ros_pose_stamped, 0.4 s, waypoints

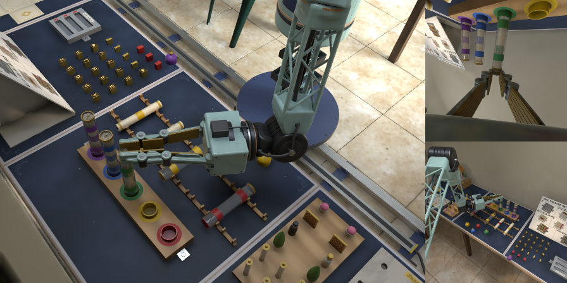R 967 235 184, 84 -54 0, 54 84 1, 20. Base. Camera 1202 711 896, -43 -43 -79, -75 66 5
pose: {position: {x: 0.9669, y: 0.2352, z: 0.1840}, orientation: {x: 0.202, y: 0.676, z: -0.199, w: 0.680}}
gripper: {position: 0.0197}
base: {forward: 0.0000, left: 0.0000, turn_left: 0.000}

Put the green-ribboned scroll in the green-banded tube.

gripper: {position: 0.0360}
base: {forward: 0.0001, left: 0.0000, turn_left: 0.000}
